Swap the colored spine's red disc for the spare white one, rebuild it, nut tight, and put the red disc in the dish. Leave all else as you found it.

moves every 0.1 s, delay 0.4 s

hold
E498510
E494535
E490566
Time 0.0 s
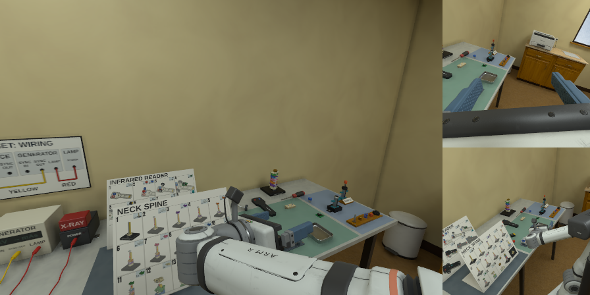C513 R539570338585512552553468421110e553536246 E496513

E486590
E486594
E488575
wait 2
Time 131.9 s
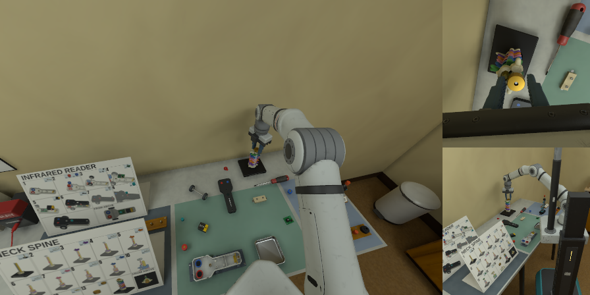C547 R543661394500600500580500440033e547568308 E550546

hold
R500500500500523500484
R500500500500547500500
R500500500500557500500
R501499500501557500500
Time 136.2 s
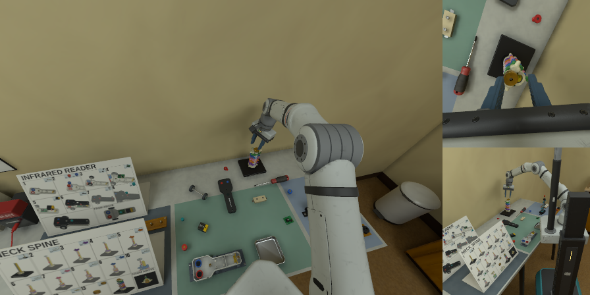C547 R539652394477597508440479577040e553561303 E550546

R482509501500525521500
R483510501499527519500
R483510501498528517500
R484512501496529516500
R485514501495529514500
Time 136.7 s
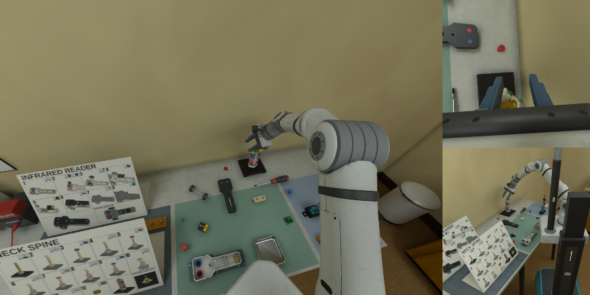C547 R528655394444577530495461592040e556558300 E550546

R485516501494530512500
R485518500493530511500
R484521499492530510500
R484525498490530508500
R481530497488528507500
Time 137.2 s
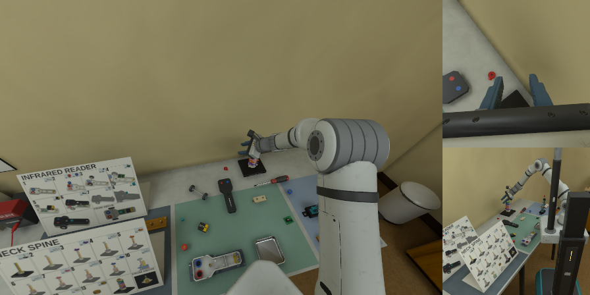C547 R520661395446566552547472584040e551556299 E550546

R479536496488524506500
R479541496491514503500
R481542497494504501500
R487533498497499500500
R494522499
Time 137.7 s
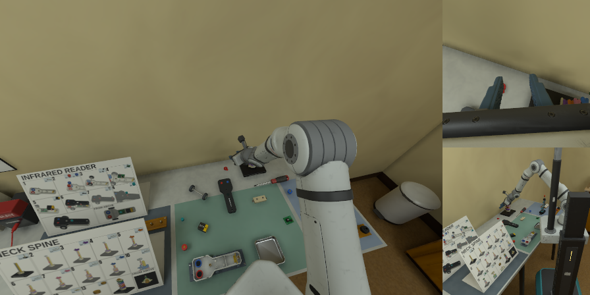C547 R512675394467570563586495551040e538561302 E550546

R498510499499499500500
hold
hold
hold
hold
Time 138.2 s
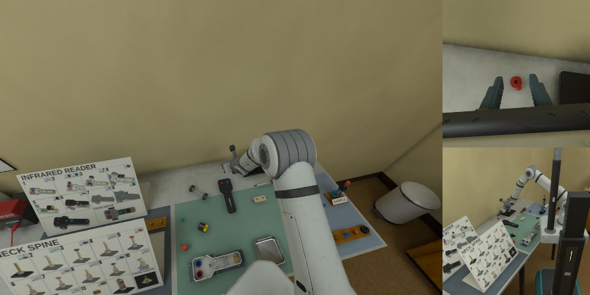C547 R505692392470575559589500545040e533571308 E550546

R499503502500500500495
R497508504
R495515507
R495519508
R497517506
R499512502501500500500
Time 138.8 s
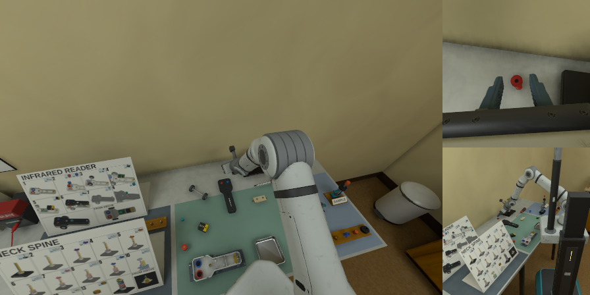C547 R504693393470575558589500546040e533572309 E550546

R500506500
hold
hold
R500500500500500500484
hold
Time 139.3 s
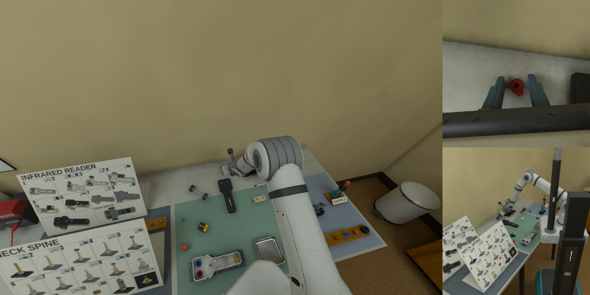C547 R503701396470575559589500546035e532579312 E550546

hold
hold
hold
R500500500500500500495
hold
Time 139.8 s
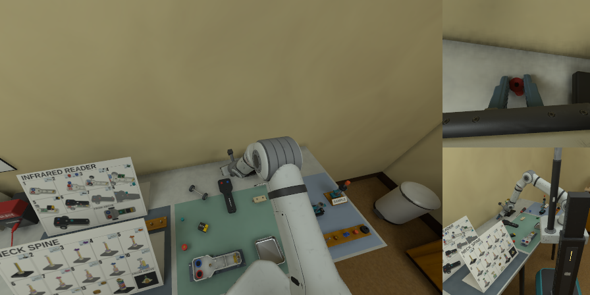C547 R503701396470575559589500546023e532579312 E550546

hold
R500494500
R500487500
R499476498
R499468494501500500500
R499460488502500500500
R500459481502499500500
R503466478500499500500
R506477479499500500500
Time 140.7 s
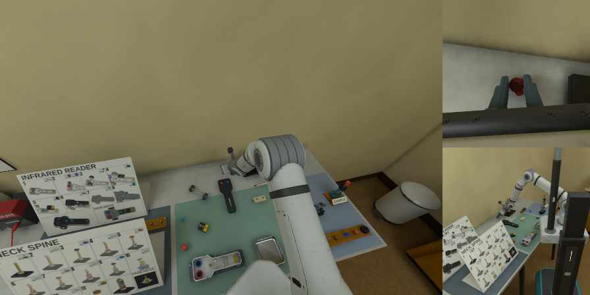C547 R503694395470575559589500546022e532572308 E550546

R507492484498501500500
R507502489
R504504495499500499500
hold
R500500500499500500500
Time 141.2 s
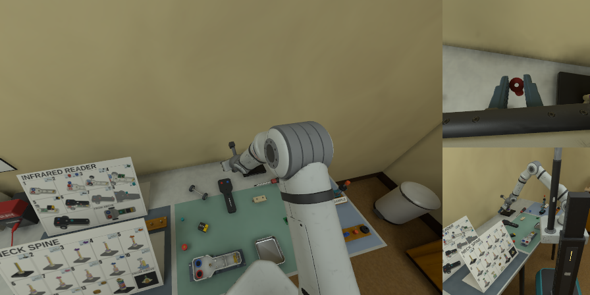C547 R504677385470574560589499546022e534557299 E550546

hold
hold
hold
B496500500
B488500500
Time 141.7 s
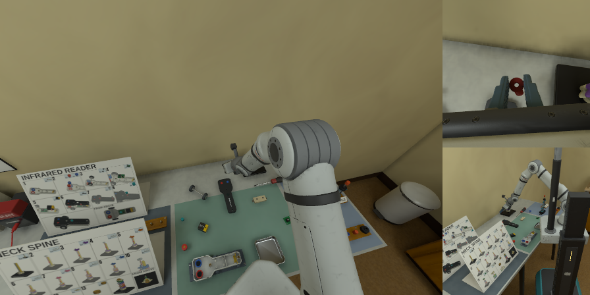C547 R506679383470575559589500546022e535557299 E550546

B479500500
B472500500
B464500499
B457500499
B452500499
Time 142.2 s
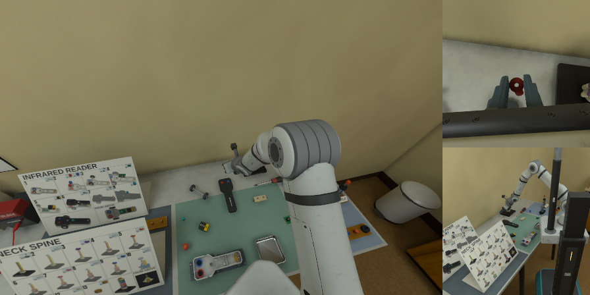C547 R506679383470575558589500546022e533557298 E550546

B448500499
B444500498
B443500498
B443500498
B445500497
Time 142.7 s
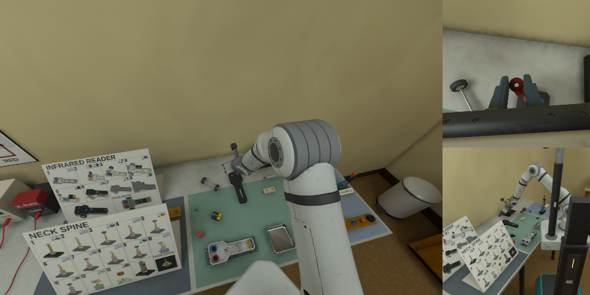C547 R506679384470575559589500545022e532557297 E550546

B448501497
B452501497
B457501498
B464501499
B472501499
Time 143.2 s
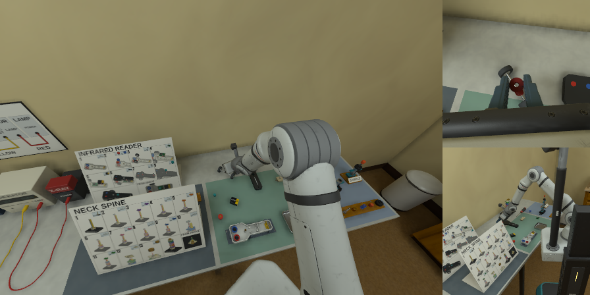C547 R506679384470575559589500545022e533557297 E550546

B480501500
B489501501
hold
hold
hold
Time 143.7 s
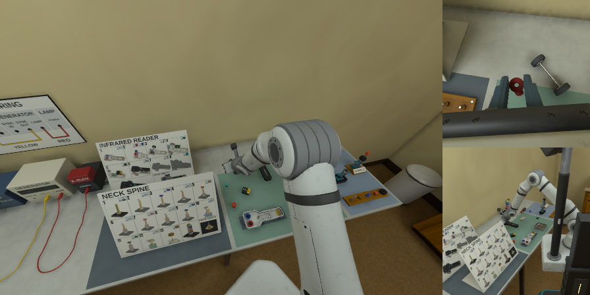C547 R506678384470575559589500545022e534557299 E550546

hold
R501492499501500500500 B500500500
R504484498502500500500
R514473493503500500500
R526467487504501500500
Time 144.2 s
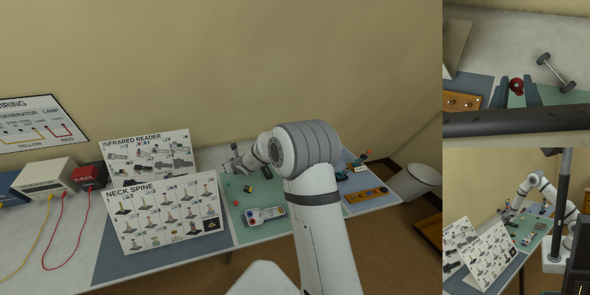C547 R506679384470575559589500545022e535557299 E550546

R538469481503502500500
R544477476502503500500
R548485475501504500500
R550490474501505499500
R551494474501505499500
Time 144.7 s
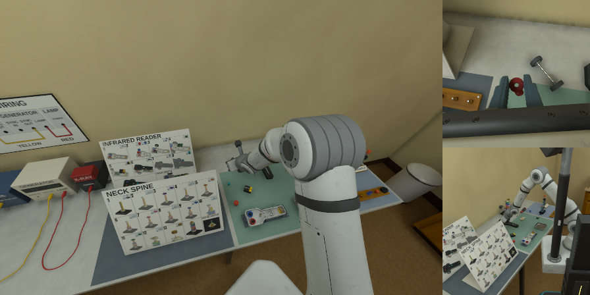C547 R514667380471572563589498545022e541547290 E550546

R551497474500506499500
R551500474500506499500
R551503473500507499500
R551505473500508500500
R551507474499508500500
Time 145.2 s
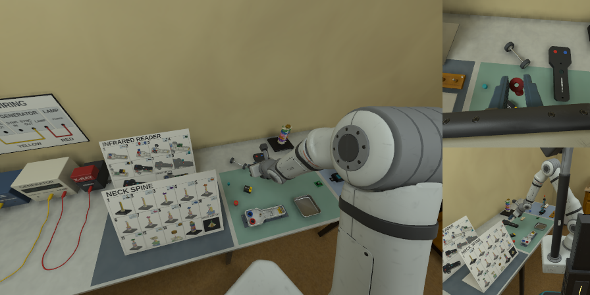C547 R540660367476571567593496537022e554538280 E550546

R551510474499508499500
R550512474499508499500
R550515474499509500500
R549519474499509501500
R547524475499509501500
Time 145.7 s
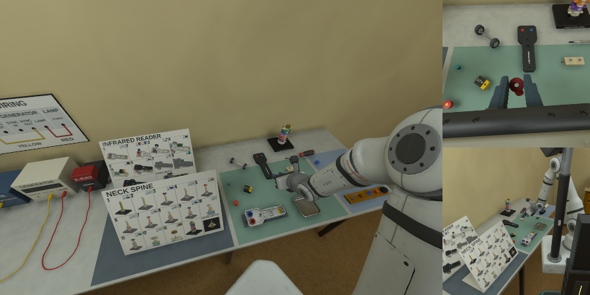C547 R567663353485571569597496525022e567536275 E550546

R544528477498509501500
R538533480497507501500
R530536484497505501500
R518531490498503502500
R507522495498502501500
